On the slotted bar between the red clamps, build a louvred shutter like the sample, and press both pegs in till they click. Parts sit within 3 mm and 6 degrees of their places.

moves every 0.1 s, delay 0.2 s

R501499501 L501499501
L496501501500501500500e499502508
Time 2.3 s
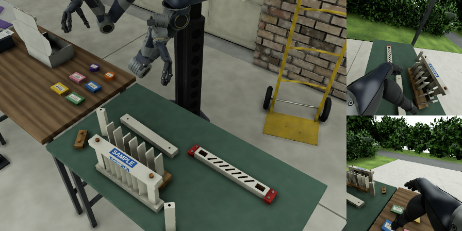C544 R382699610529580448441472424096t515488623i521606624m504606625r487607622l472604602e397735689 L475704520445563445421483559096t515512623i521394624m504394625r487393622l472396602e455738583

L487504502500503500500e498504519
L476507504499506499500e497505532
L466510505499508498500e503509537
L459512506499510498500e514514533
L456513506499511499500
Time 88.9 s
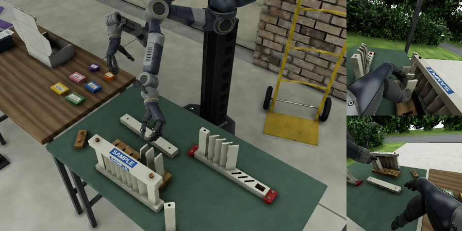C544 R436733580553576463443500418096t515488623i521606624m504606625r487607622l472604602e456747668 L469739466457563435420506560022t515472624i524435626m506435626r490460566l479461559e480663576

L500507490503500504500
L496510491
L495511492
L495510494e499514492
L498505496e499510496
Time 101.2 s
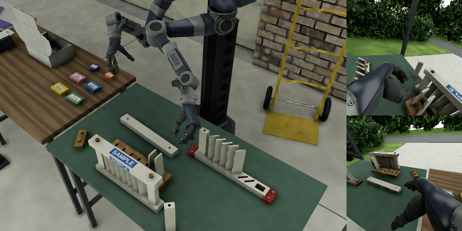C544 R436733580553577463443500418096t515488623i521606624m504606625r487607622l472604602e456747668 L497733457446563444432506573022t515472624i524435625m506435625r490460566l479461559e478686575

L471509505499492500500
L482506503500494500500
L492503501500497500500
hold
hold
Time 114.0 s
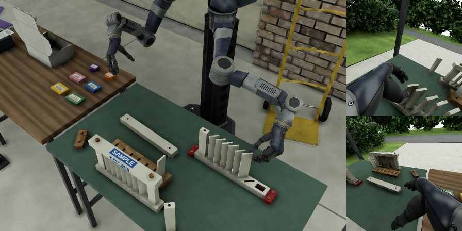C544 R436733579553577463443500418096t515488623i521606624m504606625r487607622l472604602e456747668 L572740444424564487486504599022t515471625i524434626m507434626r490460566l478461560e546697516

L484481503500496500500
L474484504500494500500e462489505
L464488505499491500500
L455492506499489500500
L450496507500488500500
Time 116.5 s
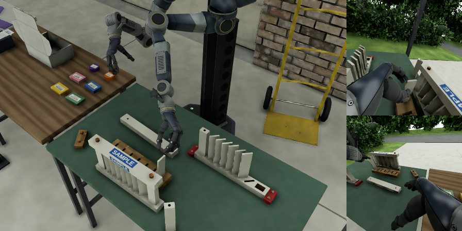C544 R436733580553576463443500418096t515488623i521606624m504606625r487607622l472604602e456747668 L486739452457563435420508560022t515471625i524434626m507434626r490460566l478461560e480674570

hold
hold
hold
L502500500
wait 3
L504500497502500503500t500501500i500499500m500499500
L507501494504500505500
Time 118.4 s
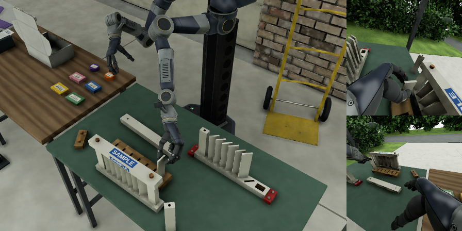C544 R436733579553577463443500418096t515488623i521606624m504606625r487607622l472604602e456747668 L486746444451563440420495560024t515472625i524434626m507433626r490460566l478461560e485672557

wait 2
Lt500494500i500507500m500506500
hold
Li500507500m500506500
Lt500495500i500507500m500506500
Lt500495500i500507500m500506500
Lt500495500i500507500m500506500
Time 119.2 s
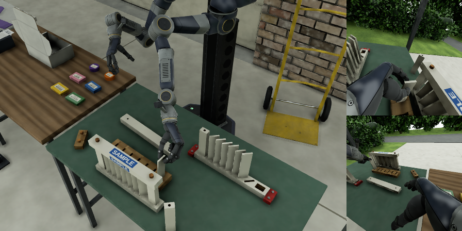C544 R436733580553577463443500418096t515488623i521606624m504606625r487607622l472604602e456747668 L486746444451563440420495560013t515467625i524440626m507439626r490460566l478461560e485672557

Lt500495499i499506499m500506499
Lm500502499
Lt501490496i498505497m499503497r500500498l501500498
Lt502484495i498507497m499505497r500500497
Lt502484494m499506497l501499497
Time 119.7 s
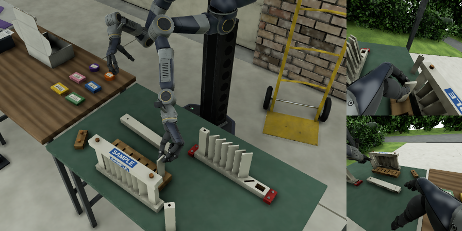C544 R436733580553577463443500418096t515488623i521606624m504606625r487607622l472604602e456747668 L486746444451563440420495560004t515465625i524447626m507445626r490460566l478461560e485672557

Li498509497r500500497
L501495501r500500497l501500498
L501487500m500507497l500500498
L501479501r500500497l500500498
L502475502
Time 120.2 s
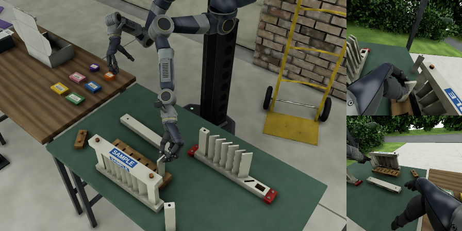C544 R436733580553577463443500418096t515488623i521606624m504606625r487607622l472604602e456747668 L486745444451563440420495560002t515463624i524446626m506445625r490460562l479460556e485672557

L505476505500501500500m499506497r500499497l500499498
L512480508500503500500
L521486512500505500500
L532492515499508499500r500499498l500499498
L540494511499510499500
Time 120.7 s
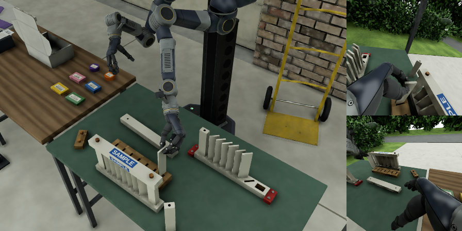C544 R436733580553576463443500418096t515488623i521606624m504606625r487607622l472604602e456747668 L488734446450563441421495561002t514463624i524447626m506445625r490459558l478459553e487661559

L546496502499511500500e501520486
L549498491498511500500r499499499e510519470
L549500481498511500500e519518459
L547500476499511500500
L546500476499511500500
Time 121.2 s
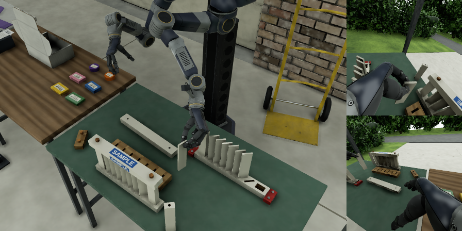C544 R436733580553576463443500418096t515488623i521606624m504606625r487607622l472604602e456747668 L509731449441563449433498575002t514463624i524447626m506445625r490458556l478458551e487668555

L545500476499511499500e540513455
L545500476498511499500e546512457
L546499476498511500500e549513462
L546499476499511500500e554514466
L546500479499511499500e559513470
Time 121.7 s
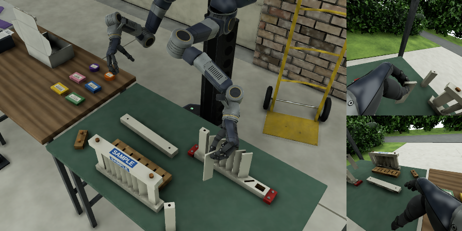C544 R436733579553577463443500418096t515488623i521606624m504606625r487607622l472604602e456747668 L534732435432563461450500587002t514463624i524447626m506445625r490458556l478458551e506676530

L547501484498511499500
L545503495498511499500
L542505509498511500500
L536506519498510500500
L530507526498509500500e528504499
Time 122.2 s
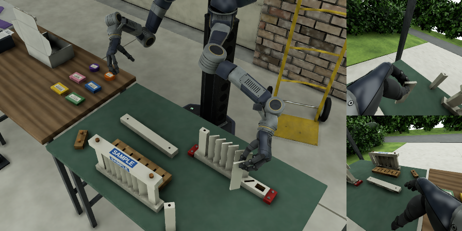C544 R437733579553577463443500418096t515488623i521606624m504606625r487607622l472604602e456747668 L559733426426563476471502596002t514463624i524447626m506445625r490458556l478458551e537683516

L522506525499507499500
L515505519500504500500
L509503512500503500500
hold
hold
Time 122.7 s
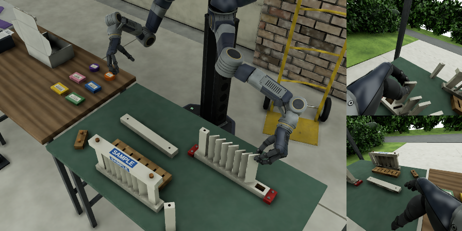C544 R436733580553577463443500418096t515488623i521606624m504606625r487607622l472604602e456747668 L573737437424563486485504599002t514463624i524447626m506445625r490458556l478458551e552687515

hold
L500498502
hold
hold
L500499501
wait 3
L500498502
hold
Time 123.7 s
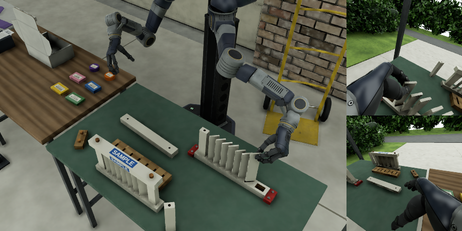C544 R436733579553577463443500418096t515488623i521606624m504606625r487607622l472604602e456747668 L574738439423563487486504599002t514463624i524447626m506445625r490458556l478458551e553687515

hold
L500499502
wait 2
L500500501500499500500
L500500501501498501500
L501501502502497501500
L501501502502497501500
L501502502
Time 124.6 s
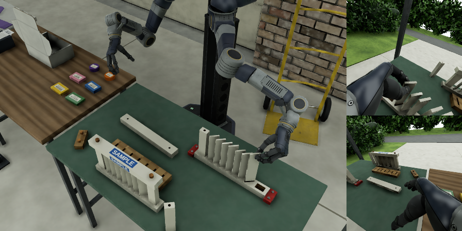C544 R436733579553577463443500418096t515488623i521606624m504606625r487607622l472604602e456747668 L574738439423562486484503599002t514463624i524447626m506445625r490458556l478458551e552687515

L500502501500499500500
L500503501500499500500
L500503501
L500503502
L500504502
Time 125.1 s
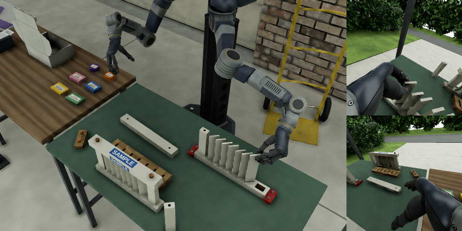C544 R436733579553577463443500418096t515488623i521606624m504606625r487607622l472604602e456747668 L574740439423562485481501598002t514463624i524447626m506445625r490458556l478458551e551688515

L500506501
L501507501
L501507502
L500505502
L500502501
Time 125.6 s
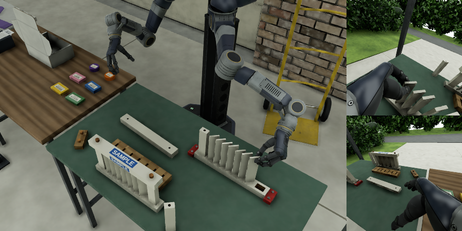C544 R436733579553577463443500418096t515488623i521606624m504606625r487607622l472604602e456747668 L574743439423562485481501598002t514463624i524447626m506445625r490458556l478458551e552690515

hold
hold
Lt502486495i497509496r500499500
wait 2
Lt501493498i499505498m500503499
Lt501500500i501500500m500500501r500501500
Lt500501500i501499500m500498500
Lt500503500i500497500m500497500
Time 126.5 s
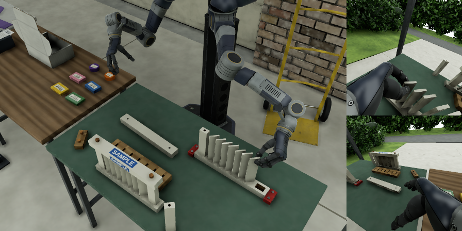C544 R436733579553577463443500418096t515488623i521606624m504606625r487607622l472604602e456747668 L574745439423562485481501598004t515464624i524446626m506444626r490458556l478458551e552691515

Lm500497499
hold
Lt500499500i500496500r500501502l500501502
Li500497500r500501504l501502503
L501498502i500498500l501502505
L503498502r500501506l500501503
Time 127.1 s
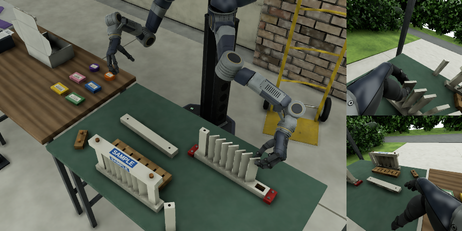C544 R436733579553577463443500418096t515488623i521606624m504606625r487607622l472604602e456747668 L574745439423562485481501598010t514466624i524442626m506441625r490459557l478459552e552691515

L504499501l500500502
Lr500500504l500500502
Lr500500502
Lr500500502
Ll501500502
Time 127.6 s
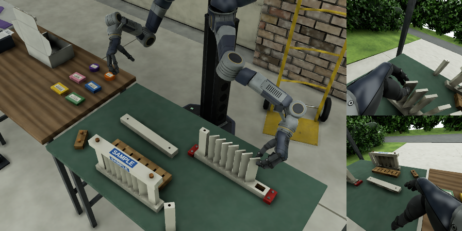C544 R437733579553577463443500418096t515488623i521606624m504606625r487607622l472604602e456747668 L575745439423562485481501598009t514465624i524441626m506441625r490460564l478461557e553691515

Lt501507500i500494500m500493500
hold
Ll500500501
Lt500502500
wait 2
L503495502
L508489503
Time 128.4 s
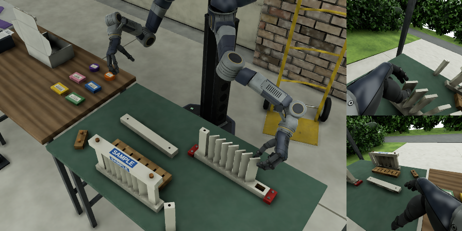C544 R436733579553577463443500418096t515488623i521606624m504606625r487607622l472604602e456747668 L575745439423562485481501598022t515472624i524435626m506434625r490460566l478461559e553691515

L512482503
L514475502e508488499
L511474502e506486499
L506477502e503487499
L501484502
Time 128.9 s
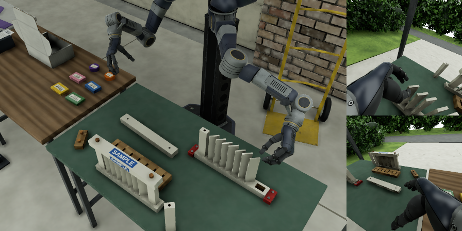C544 R436733579553577463443500418096t515488623i521606624m504606625r487607622l472604602e456747668 L580736439423562484481501598022t515472624i524435626m506434625r490460566l478461559e555688515

hold
L499498501
hold
hold
R500498502 L501497501
R500492502e499491502 L501491501e501493500
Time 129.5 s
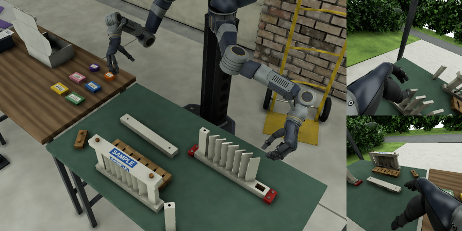C544 R436733579553577463443500418096t515488623i521606624m504606625r487607622l472604602e456747668 L581731439423562485481501598022t515472624i524435626m506434625r490460566l478461559e555684515

R500484501e499483502 L500484502e501485500
R500478501e499478500 L500477502e500479500
R501474502e497477498 L500473502e500478500
R501474502e497477498 L500473501e500478500
R500478501e499479499 L500478501e501480500
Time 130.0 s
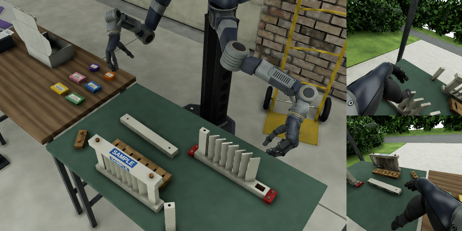C544 R436727579553577463443500418096t515488623i521606624m504606625r487607622l472604602e455741669 L581725439423562485481501598022t515472624i524435626m506434625r490460566l478461559e556678515

R500479501e499479499 L500479502e501480500
R500479501e499479500 L500479502e501480500
R500479502e499479500 L500478502e501480500
R500481502e500480500 L500479502e501481500
R500482502e501481500 L501481502e501482500
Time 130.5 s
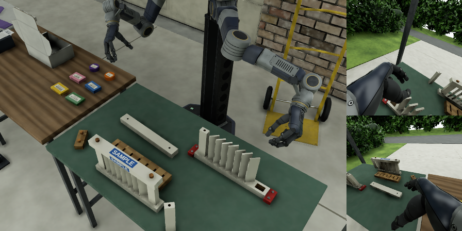C544 R436714579553577463443500418096t515488623i521606624m504606625r487607622l472604602e455729668 L581713439423562485481501598022t515472624i524435626m506434625r490460566l478461559e555666515

R501487501e504483501 L500486501e502485500
R501494501e503490501 Le502492500
hold
hold
hold
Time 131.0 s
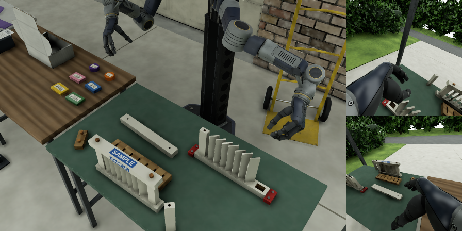C544 R436707579553577463443500418096t515488623i521606624m504606625r487607622l472604602e456720669 L581705439423562485481501598022t515472624i524435626m506434625r490460566l478461559e556657515

hold
hold
B501505500
B503515500
B506526500
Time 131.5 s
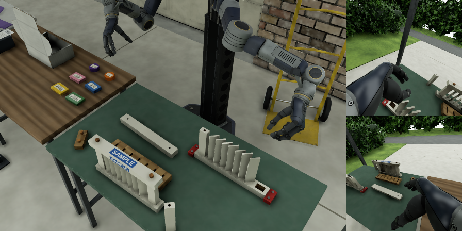C544 R437707579553577463443500418096t515488623i521606624m504606625r487607622l472604602e456720669 L581705439423562485481501598022t515472624i524435626m506434625r490460566l478461559e556657515

B509535500
B511543499
B512550499
B512555499
B513557500
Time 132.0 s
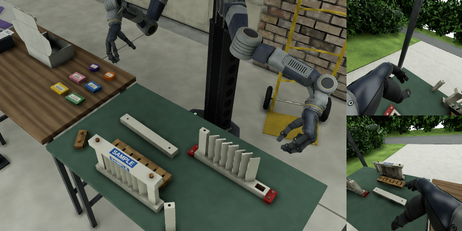C544 R443707563553576463442500418096t515488623i521606624m504606625r487607622l472604602e461720655 L587705422423562485481501598022t515472624i524435626m506434625r490460566l478461559e561657500

B513557500
R500499502 B513556500
B513554499
B512549499
B510542499
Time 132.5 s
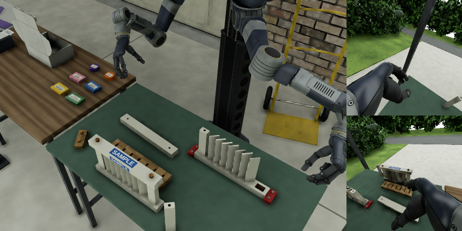C544 R455707533553577463442500418096t515488623i521606624m504606625r487607622l472604602e473720626 L599705393423562485482501598022t515472624i524435626m506434625r490460566l478461559e573657471

B507533500
B505524500
B503514500
hold
hold
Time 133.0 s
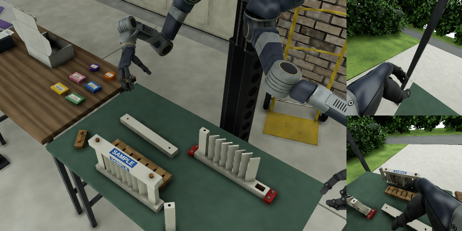C544 R462707515553577463442500418096t515488623i521606624m504606625r487607622l472604602e481720606 L606705374423562485482501598022t515472624i524435626m506434625r490460566l478461559e580657451

hold
hold
hold
hold
hold
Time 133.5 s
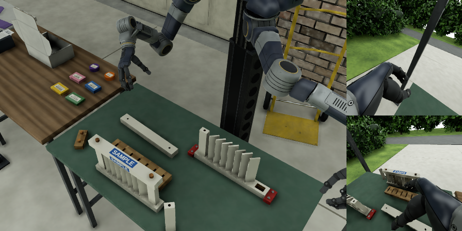C544 R462707516553576463442500418096t515488623i521606624m504606625r487607622l472604602e482720605 L605705375423562485482501598022t515472624i524435626m506434625r490460566l478461559e581657450

hold
hold
hold
L492504503500500499500t500506500i500494500m500494500
L482511505t500512500i500488500m500488500
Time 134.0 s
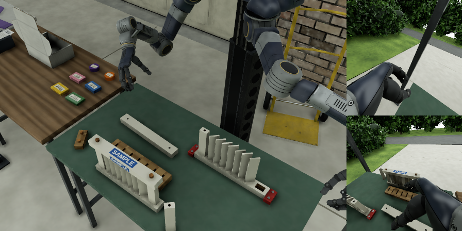C544 R462707515553577463442500418096t515488623i521606624m504606625r487607622l472604602e482720605 L605705374423562485482501598022t515472624i524435626m506434625r490460566l478461559e581657450

L470518507500501497500
L462522508501501496500
L457524510501501496500m500498500e461508505
L456525510501501496500e461506508
L456526510501502496500e463508510
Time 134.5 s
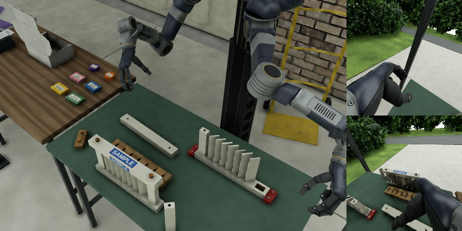C544 R462707515553577463442500418096t515488623i521606624m504606625r487607622l472604602e482720605 L591714377426566486483501598045t515483624i524423626m506423625r490460566l478461559e568660450

L456526510500502496500e463509513
L455527510500501496500e462510516
L455527510501501496500e465509517
L455526510501501496500e468509518
L455526510501501496500e470509519
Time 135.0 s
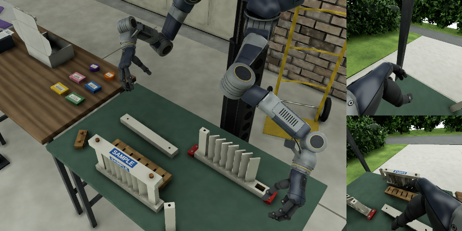C544 R462707515553577463442500418096t515488623i521606624m504606625r487607622l472604602e482720605 L567729382431572489485501599046t515484624i524423626m506423625r490460566l478461559e548664457

L455526510501501495500e472510520
L456527510500501495500e474510521
L455526510500501496500
L455526510501501496500
L455526510501501496500
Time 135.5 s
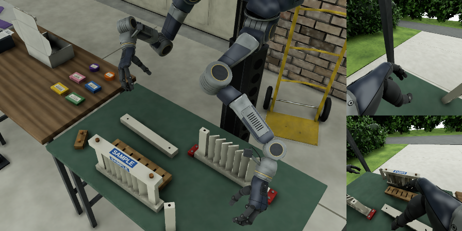C544 R462707515553577463442500418096t515488623i521606624m504606625r487607622l472604602e482720605 L543744386437577491487501599046t515484624i524423626m506423625r490460566l478461559e532669467

L456526510500501496500e485510519
L455526510500501496500e488509517
L455526510501502495500
L459524509501501496500
L464521508500501497500
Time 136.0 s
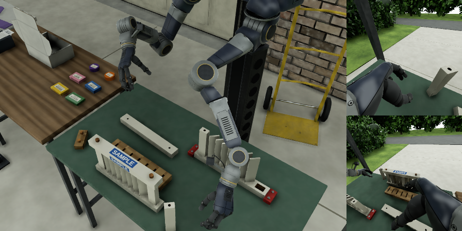C544 R462707515553577463442500418096t515488623i521606624m504606625r487607622l472604602e482720605 L518760391443582494490500599046t515484624i524423626m506423625r490460566l478461559e522675478

L473515506500501497500
L483509504
L493504503
L498501502
hold
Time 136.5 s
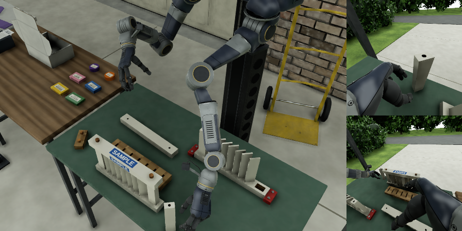C544 R462707515553577463442500418096t515488623i521606624m504606625r487607622l472604602e482720605 L503768394447585495491500600046t515484624i524423626m506423625r490460566l478461559e520680483

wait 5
L501499500
hold
L501499501
hold
L500499501
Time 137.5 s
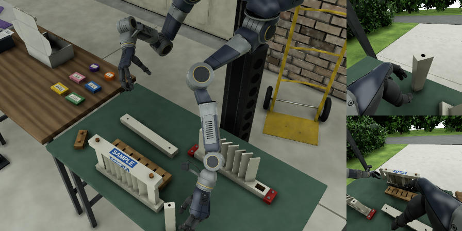C544 R462707515553577463442500418096t515488623i521606624m504606625r487607622l472604602e482720605 L503769394447585495491500600046t515484624i524423626m506423625r490460566l478461559e520680483

L493503500
L486506499
L483508499e505502494
L484508499e506502494
L486506499e506505496
L489505500e505507499
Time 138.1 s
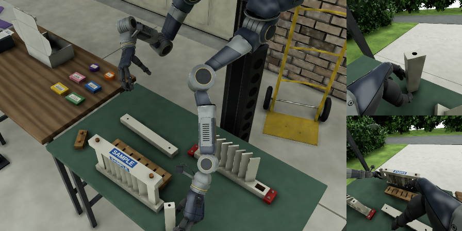C544 R462707515553577463442500418096t515488623i521606624m504606625r487607622l472604602e482720605 L497772393447585495491500600046t515484624i524423626m506423625r490460566l478461559e522681482

L494503501
hold
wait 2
Lt500491500i500510500m500508500
Lt500487500i500513500m500512500
Lt500488500i500514500m500512500
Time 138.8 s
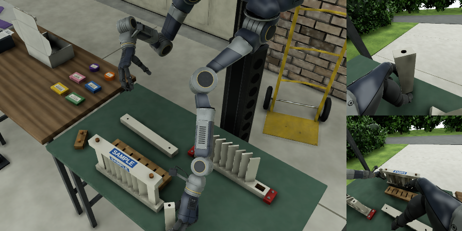C544 R462707515553577463442500418096t515488623i521606624m504606625r487607622l472604602e482720605 L492774393447585495491500600046t515484624i524423626m506423625r490460566l478461559e523683481

Lt500490500i500507499
Lt500496500i500504499m500505500
Lt500495498i499505498m500503499
Lt502480493i498513496m500510496r500499498l501500498
Lt504466485i497519493m499515492r500500497
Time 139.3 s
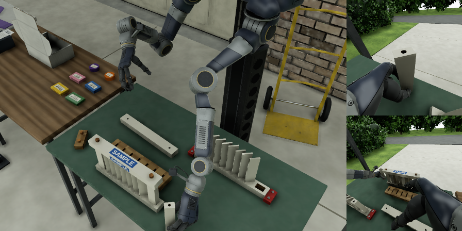C544 R462707515553577463442500418096t515488623i521606624m504606625r487607622l472604602e482720605 L492774393447585495491500600020t515471625i524436626m506435625r490460566l478461559e523683481

Lt505465484i497519493m499516492l501500497
Lt505465484i497520493m499516493r500500497
L501494502r500500497l501500498
L501487502t504468486i498519493m499515494l500500498
L502480501t504472488i498517494m499513494r500500497l500500498
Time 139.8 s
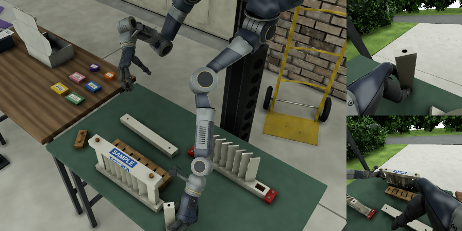C544 R462707515553577463442500418096t515488623i521606624m504606625r487607622l472604602e482720605 L492774393447585495491500600017t515469624i523438625m506437624r490460563l479461557e523683481

L504476502500500499500t503476491i498514495m500511495l500500498
L510478504501501499500t503480493i497512496m500509496r500499497l500499498
L519486506502502499500t502483495i498511497m500508497l500499498
L530492508502503498500t502486496i498510497m499507497r500499498l500499498e499492497
L538494509503505497500t502486496i499509497m500506498
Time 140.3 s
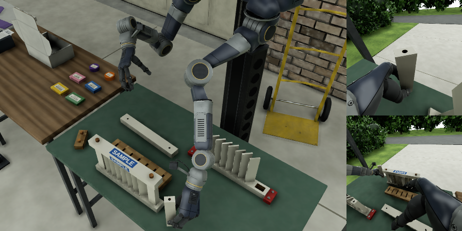C544 R462707515553576463442500418096t515488623i521606624m504606625r487607622l472604602e482720605 L494765393448585496492500600017t515469624i524438626m507437625r490460559l479460553e518676484

L544494511504506497500t502487496r500499499l500499499
L548495513504507497500t503485496l500499499e507497489
L549495515503509498500t503482495i498510497m499507497r499499499
L549495515503510498500t503480493i498511496m499508496r499499499
L549496516503511499500t503479493m499509496r499499499e516505483
